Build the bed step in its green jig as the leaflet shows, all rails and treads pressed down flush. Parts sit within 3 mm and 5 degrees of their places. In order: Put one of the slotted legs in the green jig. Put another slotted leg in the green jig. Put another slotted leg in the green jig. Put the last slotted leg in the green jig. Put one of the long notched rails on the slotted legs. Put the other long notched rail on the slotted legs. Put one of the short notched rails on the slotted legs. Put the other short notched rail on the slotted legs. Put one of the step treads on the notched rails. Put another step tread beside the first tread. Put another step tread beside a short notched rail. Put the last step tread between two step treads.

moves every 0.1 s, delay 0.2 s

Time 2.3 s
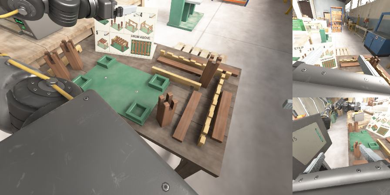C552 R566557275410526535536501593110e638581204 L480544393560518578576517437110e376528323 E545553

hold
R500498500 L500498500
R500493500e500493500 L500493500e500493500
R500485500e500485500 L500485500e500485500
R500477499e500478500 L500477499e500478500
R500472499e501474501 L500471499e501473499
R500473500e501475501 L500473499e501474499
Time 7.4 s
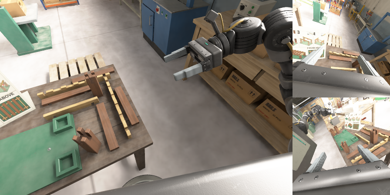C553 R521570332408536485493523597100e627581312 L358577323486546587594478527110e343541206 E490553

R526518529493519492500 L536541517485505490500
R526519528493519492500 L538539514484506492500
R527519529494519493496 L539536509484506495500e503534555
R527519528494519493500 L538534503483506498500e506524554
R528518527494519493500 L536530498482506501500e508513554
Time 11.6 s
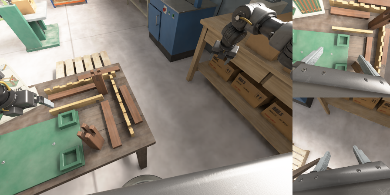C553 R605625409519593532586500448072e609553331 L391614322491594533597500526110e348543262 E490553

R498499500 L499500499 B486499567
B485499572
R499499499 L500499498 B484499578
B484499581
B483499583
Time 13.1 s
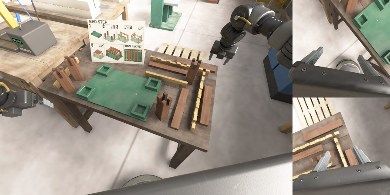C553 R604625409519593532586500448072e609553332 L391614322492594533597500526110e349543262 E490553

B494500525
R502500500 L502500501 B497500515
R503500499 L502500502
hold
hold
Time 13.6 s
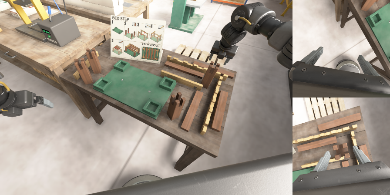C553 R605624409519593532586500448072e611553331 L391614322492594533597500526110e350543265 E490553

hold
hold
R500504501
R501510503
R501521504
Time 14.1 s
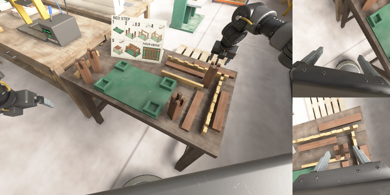C553 R605625409519593532586500448072e611553330 L391614322491594533597500526110e350543266 E490553

R501529504
R500535502
R500536501
R500534500
R500528500
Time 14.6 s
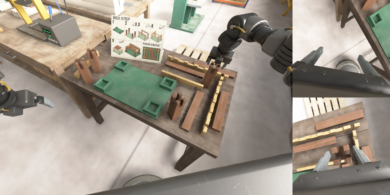C553 R605637410519593532586500448072e608561331 L391614322491594533597500526110e349543265 E490553

R500519500
R500511500
R500504500
hold
R499500500
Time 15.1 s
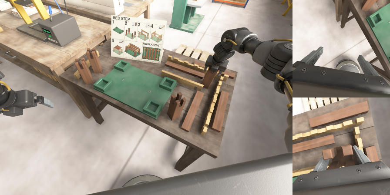C553 R605648410519593532586500448072e607566331 L391614322491594533597500526110e349543265 E490553

R500500500500500500467
hold
hold
hold
hold
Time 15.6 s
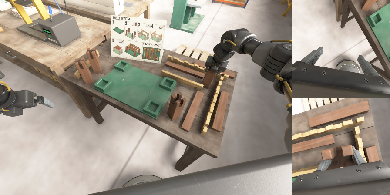C553 R605648410519593532586500448054e606566331 L391614322491594533597500526110e349543265 E490553

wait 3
R500495499
R500489499
R500477500
R499468500
R498457500
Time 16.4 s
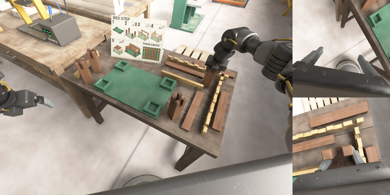C553 R605645410519593532586500448054e607564331 L391614322491594533597500526110e349543265 E490553

R496452499
R489456499
R480466499
R468478499e486483508
R458488499e480483510 Le500500500
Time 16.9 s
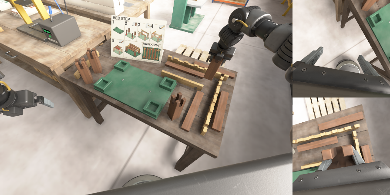C553 R601625410519593532586500448054e608554332 L391614322491594533597500526110e349543265 E490553

R450497498e474483511
R446502497500499500500e469483513
R446502498e466487513
R446503497e464496513
R445503498e462498511
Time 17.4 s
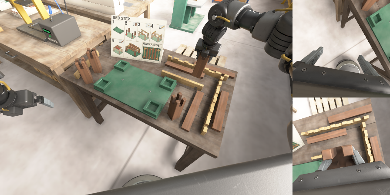C553 R575623409519593532586500449054e596546337 L391614322491594533597500526110e349543265 E490553

R445504497e459496510
R447503498e457497509
R448505497500499500500e458501507
R455509497
R464513498
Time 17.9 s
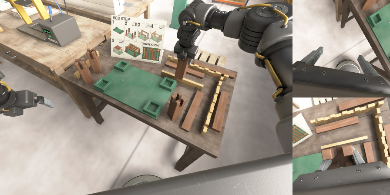C553 R551625408519593532586500449054e576545342 L391615322491594533597500526110e349543265 E490553

R476517499
R486518500
R494514500
R498509499
R500504499
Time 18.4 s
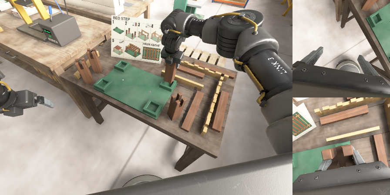C553 R539634408519593532586500450054e565551343 L391615322491594533597500526110e349543265 E490553

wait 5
R500498499
hold
hold
hold
R500502500
R499505499
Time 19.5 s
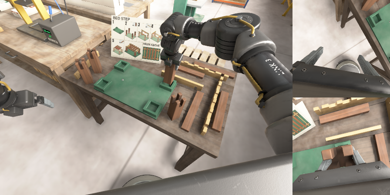C553 R539635408519593533587500450054e565552343 L391615322491594533597500526110e349543265 E490553

R499509499
R500510499
R500512499
R500512499
R500513499
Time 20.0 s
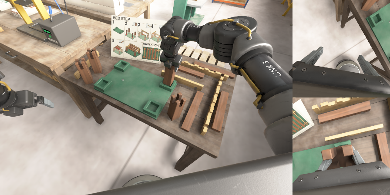C553 R539639408519593533586500450054e564555343 L391615322491594533597500526110e349543265 E490553

R500513499
R500511499
R499507500
R499503499
R500501499
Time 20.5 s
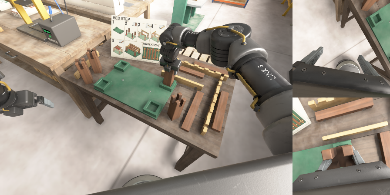C553 R539645408519593533587500450054e563559342 L391615322491594533597500526110e349543265 E490553

hold
hold
R500501499499500500518
R500500499
R500499500
hold
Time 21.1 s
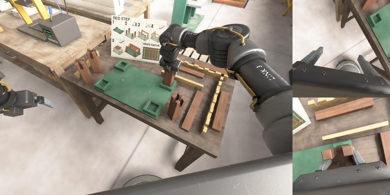C553 R539646408519593532587500450066e562559343 L391615322491594533597500526110e349543265 E490553

hold
hold
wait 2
R500494500
R500487500
R500475500
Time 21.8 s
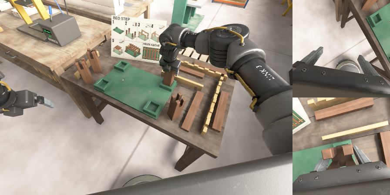C553 R539645408519593532587499450072e562559343 L391615322491594533597500526110e349543265 E490553

R501464499
R500455498500499500500
R500452495500498500500e511463498
R500458487500494500500e517460497
R501470478499490500500e524463495
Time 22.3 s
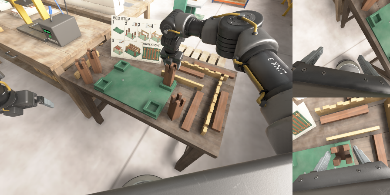C553 R539627407518593533587500451072e566547343 L391615322491594533597500526110e349543265 E490553

R502486468498486500500e532475494
R503497461498483500500e537485493
R502503457498480500500
R501505455497479500500
R500505454497479500500
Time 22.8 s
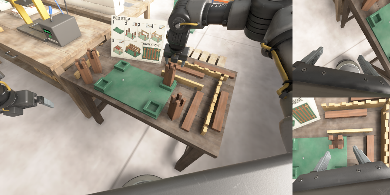C553 R540619392510593535597499474072e582535340 L391615322491594533597500526110e349543265 E490553

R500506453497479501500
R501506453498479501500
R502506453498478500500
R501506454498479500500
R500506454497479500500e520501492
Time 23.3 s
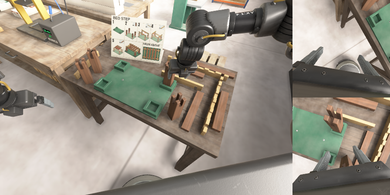C553 R540622369498594534600499510072e597535335 L391615322491594533597500526110e349543265 E490553

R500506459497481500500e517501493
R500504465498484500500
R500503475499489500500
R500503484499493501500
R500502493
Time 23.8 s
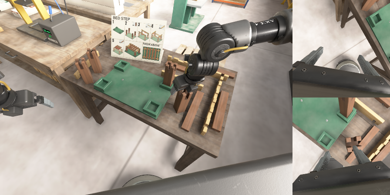C553 R540624349489595529592499539072e604536332 L391614322491594533597500526110e349543265 E490553

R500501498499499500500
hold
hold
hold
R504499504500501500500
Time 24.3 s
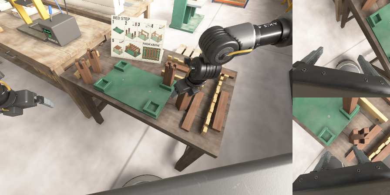C553 R540624348488595528591500541072e605536332 L391614322491594533597500526110e349543265 E490553

R509500510500502500500
R516500521500504500500
R521501529500506500500
R524503532501507500500
R524508531501507500500
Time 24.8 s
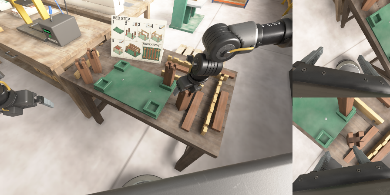C553 R546624356489595528593500536072e610537330 L391614322491594533597500526110e349543265 E490553

R518517523500505500500
R511527514500503500500e503514500
R505535506
R501538502501501500500
R500536500
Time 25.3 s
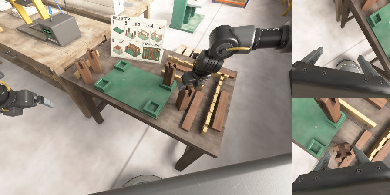C553 R553634365491595529596500529072e613543329 L391614322491594533597500526110e349543265 E490553

R500530499
R500520500
R500513499
hold
hold
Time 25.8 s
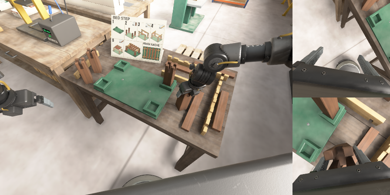C553 R553647366491595529596500529072e611552330 L391614322491594533597500526110e349543265 E490553

R500500500
R500500500500500500467
hold
hold
hold
hold
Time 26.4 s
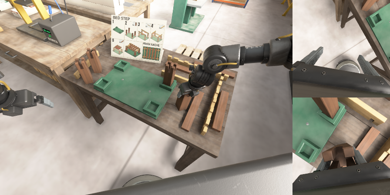C553 R553648365491595530596500529054e612553330 L391614322491594533597500526110e349543265 E490553

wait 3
R500495500
R499489500
R497480500500499500500
R493474499500497500500
R486470498500493500500
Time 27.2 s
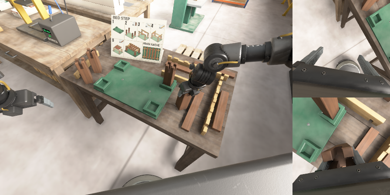C553 R553644365491595529596500529054e612551329 L391614322491594533597500526110e349543265 E490553

R478472496500489500500
R470479495500486500500e486485507
R464484495500483500500e479488510
R461489495500481500500e476491511
R459490494500480500500e477493510
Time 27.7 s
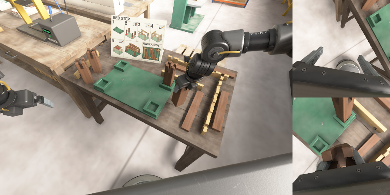C553 R542633364486595527588500547054e606544332 L391615322491594533597500526110e349543265 E490553

R459489494500480501500e474494510
R459490493500480501500e475494509
R460491494500480500500
R461492494500481500500
R466497495500484500500
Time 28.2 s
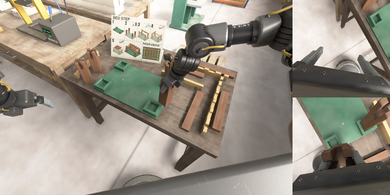C553 R521629361477595521567500574054e593540337 L391614322491594533597500526110e349543265 E490553

R472504495500487501500
R481511496500491500500
R489514498500494500500
R496513499
R499510499
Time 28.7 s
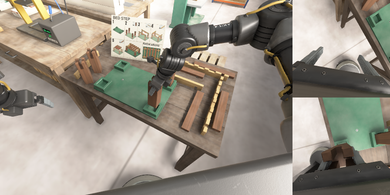C553 R509631359474595515551500586054e584543340 L391614322491594533597500526110e349543265 E490553

R500504499
R500501499
hold
hold
R501499500
hold
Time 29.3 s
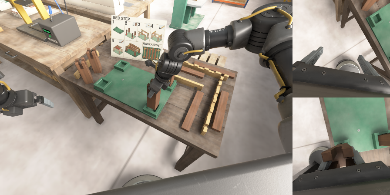C553 R509634359474595515550500587054e583545341 L391614322491594533597500526110e349543265 E490553

hold
R501499500
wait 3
R500502499
R500506499
R500510499
R500511500
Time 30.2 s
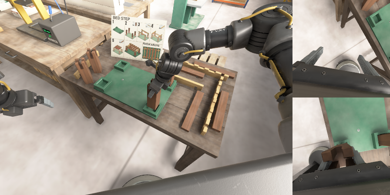C553 R509635359474595515550500587054e583546341 L391614322491594533597500526110e349543265 E490553

R500511500
R500512500
R500513500
R501514500500500500500
R501511500
